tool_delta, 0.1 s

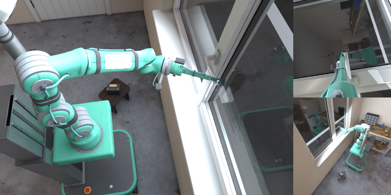R 286 700 431, 95 0 -31, 0 100 1, 40. Camera 1980, 0 88 47, 100 0 0

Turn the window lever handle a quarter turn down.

R495532501500500498500
